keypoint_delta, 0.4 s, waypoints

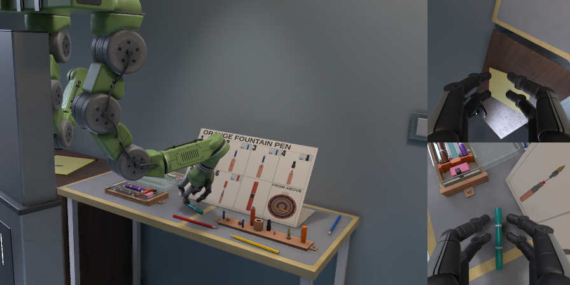R -58 554 1467, -30 85 44, 82 0 57, 26, tips 18 -22 146, 18 21 147, -18 21 147, -18 -22 146. L -516 381 1852, 2 83 56, -15 56 -82, 25, tips 18 21 147, 18 -20 147, -18 -21 147, -18 21 147. Base. Camera 598, 1 23 97, 100 -4 0

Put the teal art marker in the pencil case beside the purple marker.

R499521501497501496504501501t500500500i500501500m500501500r500499500 L500500500500497504499502496t500500500i500500500m500500500r500500500 B500500500
